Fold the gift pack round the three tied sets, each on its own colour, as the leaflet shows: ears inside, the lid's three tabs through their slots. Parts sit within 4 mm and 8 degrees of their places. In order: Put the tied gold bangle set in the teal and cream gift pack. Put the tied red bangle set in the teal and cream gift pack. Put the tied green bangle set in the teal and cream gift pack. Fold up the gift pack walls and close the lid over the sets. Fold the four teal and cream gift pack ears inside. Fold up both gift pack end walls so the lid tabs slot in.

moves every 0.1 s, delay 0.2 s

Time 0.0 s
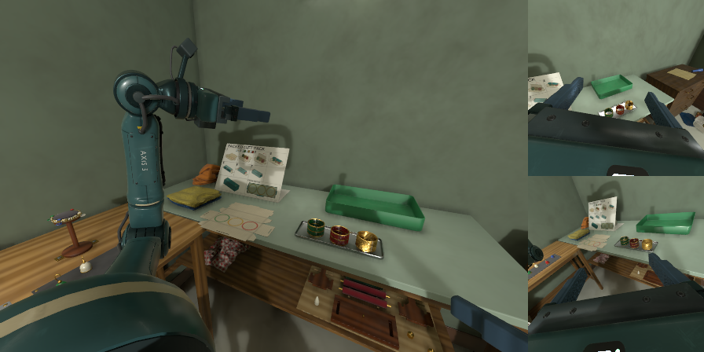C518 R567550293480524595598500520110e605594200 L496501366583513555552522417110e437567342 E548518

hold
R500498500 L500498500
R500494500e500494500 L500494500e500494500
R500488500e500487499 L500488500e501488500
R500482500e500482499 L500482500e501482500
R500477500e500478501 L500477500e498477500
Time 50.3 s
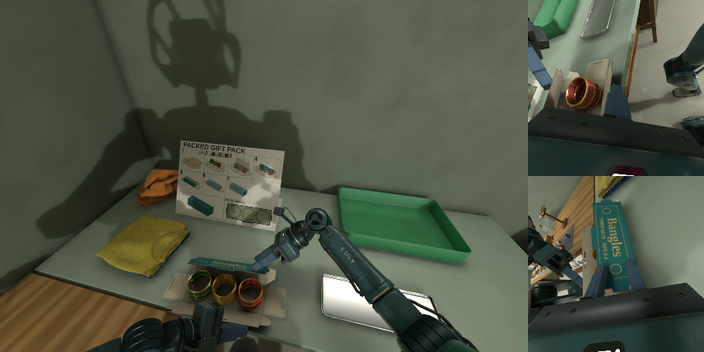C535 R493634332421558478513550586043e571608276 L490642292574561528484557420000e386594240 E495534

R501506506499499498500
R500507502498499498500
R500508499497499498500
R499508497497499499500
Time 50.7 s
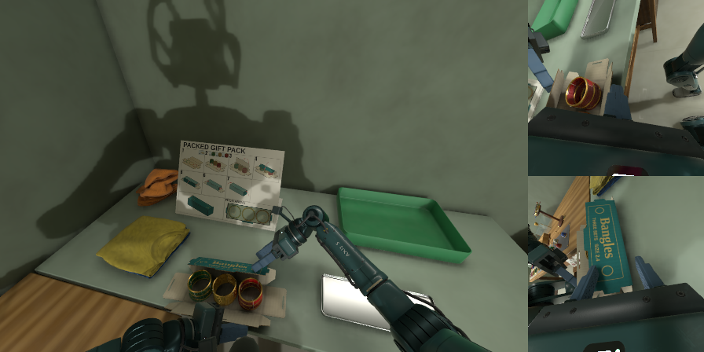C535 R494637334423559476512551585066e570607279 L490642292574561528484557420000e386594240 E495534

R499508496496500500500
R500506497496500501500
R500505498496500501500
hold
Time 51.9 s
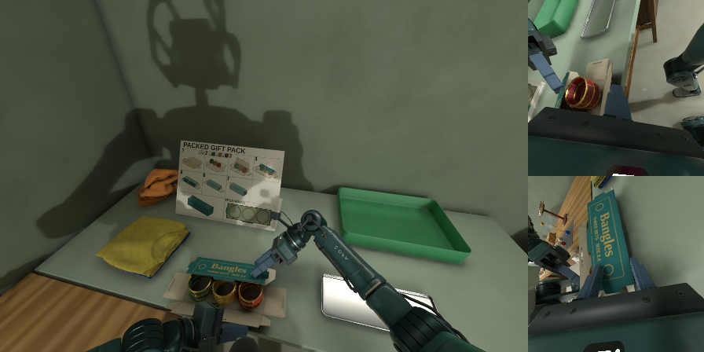C535 R493638329423557472511555583050e570608277 L490642292574561528484557420000e386594240 E495534

R498496489506501501500 L500500500
R498497490506501501500
R498499491505501502500
R498500492505501502500e502506487
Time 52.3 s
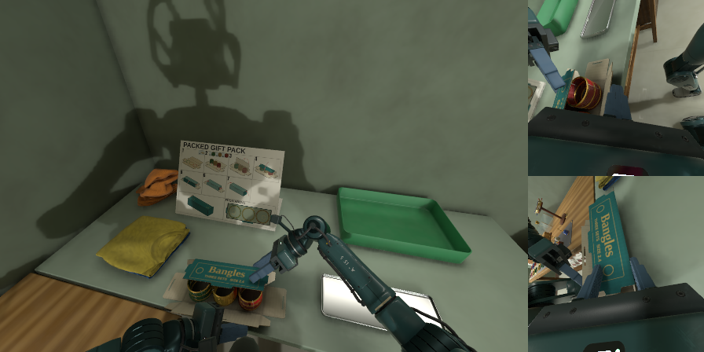C535 R492636325422559479513548587050e574611271 L490642292574561528484557420000e385594240 E495534

R499501492504500501500e501505489
R499501493
R499502496501500500500
hold
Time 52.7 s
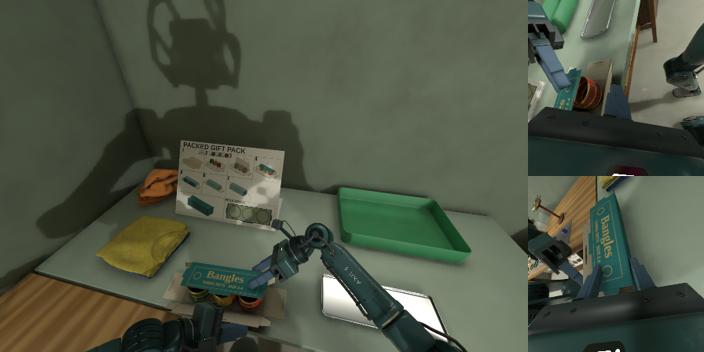C535 R492636322420558483513543589050e575613267 L490642292574561528484557420000e385594240 E495534

hold
hold
L501497506
L502494510
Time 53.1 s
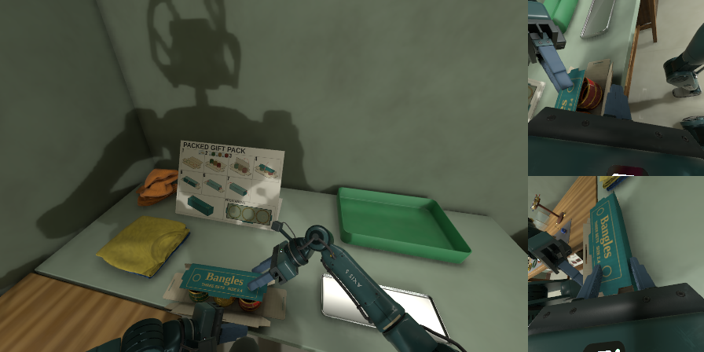C535 R491637322420558484513542590050e575613266 L490642292574561528484557420000e385594240 E495534

R500500499 L502494512
R500500499501499499500 L502495511
L501497510
R500500499501500500500 L501498509
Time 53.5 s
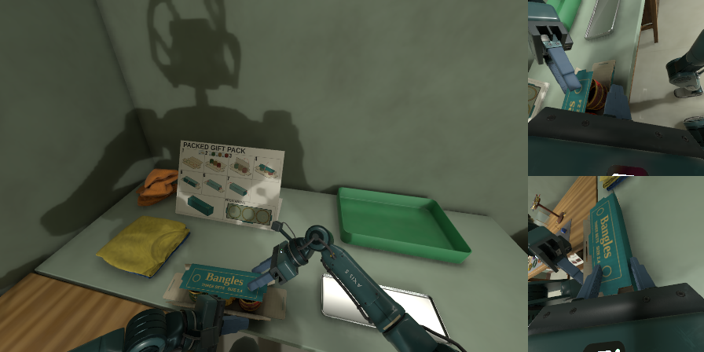C535 R491637321420558484513542590050e575613266 L491640296574561528484557420000e386594243 E495534

L501499508
R500500499 L501499507
R500501499501500500500 L501500505
L500500503
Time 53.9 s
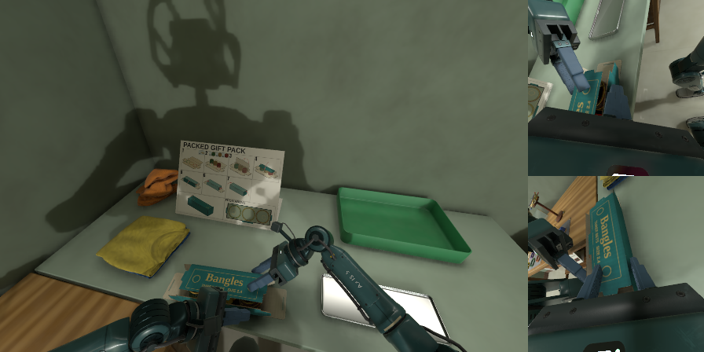C535 R491637321421559484513541590050e575613266 L491639300574561528484557420000e387594246 E495534

R500501499502500499500
R500501499503500499500
R500501499504500499500 L500500501
R500501499504500499500
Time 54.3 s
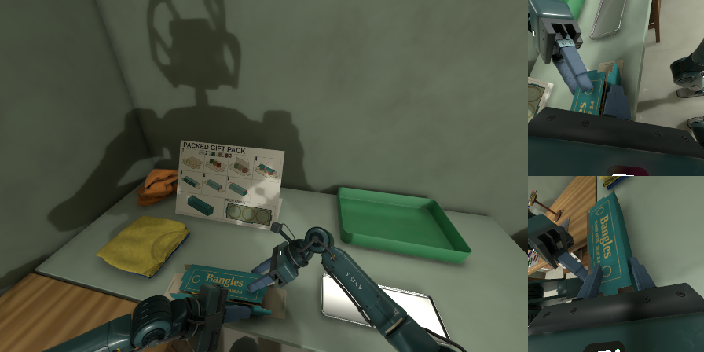C535 R491637321421560487513538592050e576613265 L491639301574561528484557420000e387594246 E495534

R500501499504500499500
R500501499504500500500
R500501499504500500500 L500500501
R500501499504500499500
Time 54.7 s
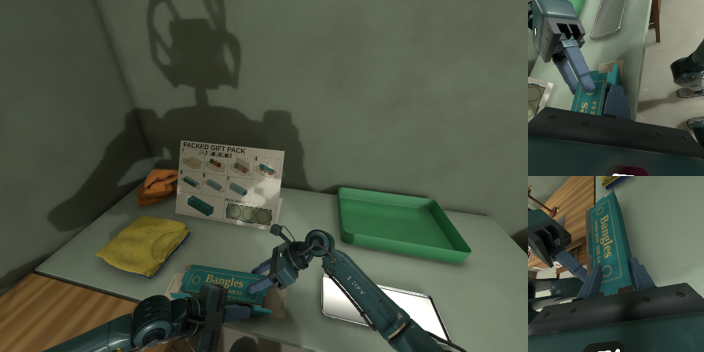C535 R491637321422561491513532594050e577614263 L491639301574561528484557420000e387595247 E495534

R500502499504499499500
R500503499503499499500
R500502500500500500500 L500500503
R500502500496500500500 L501500504
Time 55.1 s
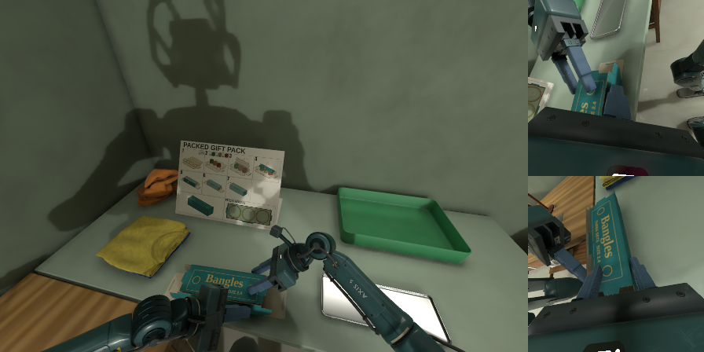C535 R491637321422562493513527596051e578614263 L491639301574561528484557420000e387595247 E495534

R500502500494500500500 L501501505
R500501500495500500500 L501501505
L501500505
L500500505
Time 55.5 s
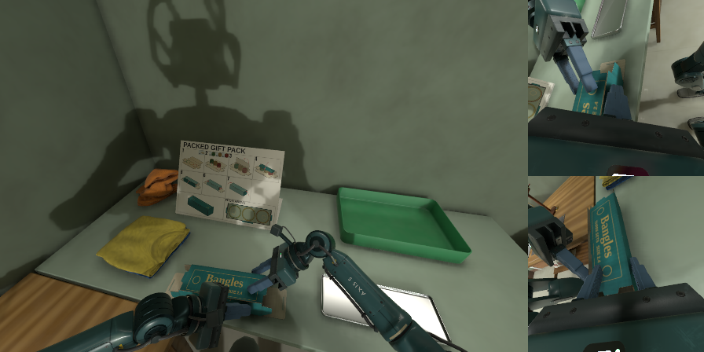C535 R491637321421561490513532594050e577613264 L492639302574561528484557420000e388595248 E495534

hold
hold
L500500503501499500500
hold
hold
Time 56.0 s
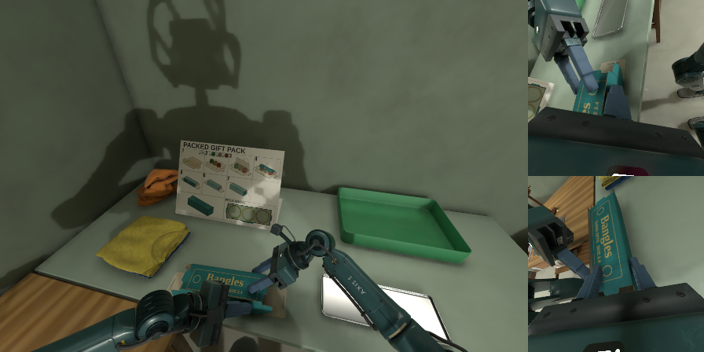C535 R491637321422561490514532594051e577613264 L492639303574561528483557420000e388595248 E495534

R500497500501499500500 L499500498
R502494501503499499500 L497498494
R506490501508500499500 L488489493
R509490500511500499500 L481482494
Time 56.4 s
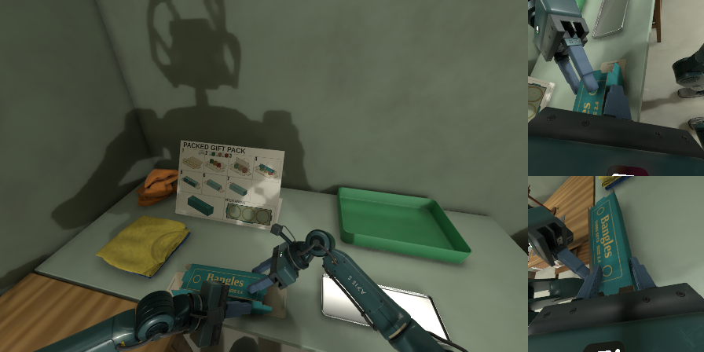C535 R492637321422562491513531594050e577613264 L491639302574561529484557420000e387594247 E495534

R507493499508500499500 L485487497
L495495499
hold
hold
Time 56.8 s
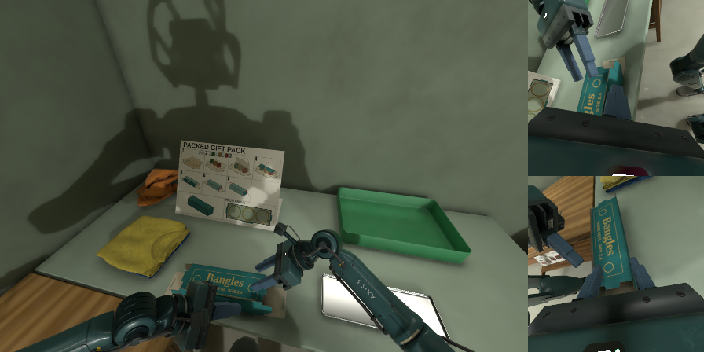C535 R494633321423564498514519597050e581613262 L486634300574561529484558420000e382589245 E495534

hold
hold
R503500498502500500540 L495499504493500500540
R506499495504500499540 L491497509486500500540
R507499494505500499540 L489495511483500500540
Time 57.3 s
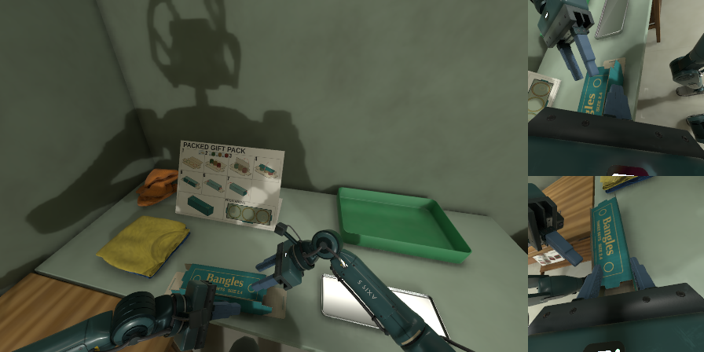C535 R495633321423564499514518597053e582613261 L485634301574562527484555418002e382588246 E495534

R507498494505500500538 L490495510482500500540
R507498494504500500500e506501488 L490495510483500500540
R507499493504500499500 L490494510483499500540
R507499494505500499500 L489494511483499501540
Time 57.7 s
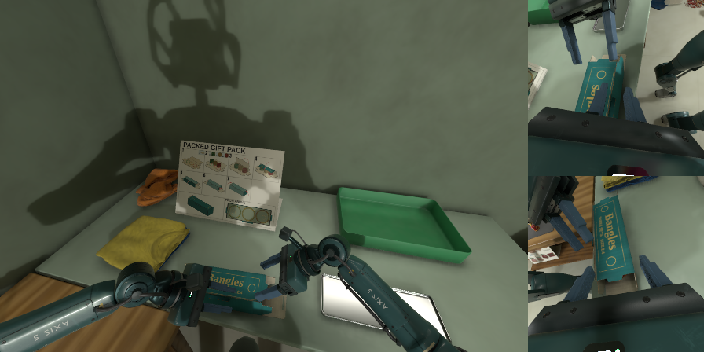C535 R498632318423564503514512598084e585613258 L481632305574566512484534407033e382585252 E495534

R507500494505500500500 L486494512483500501540
R507503494504500500500 L479495514484500501540
R507505494504500499500 L471496515486500502535
R506508496503500500500 L462498517491500504500
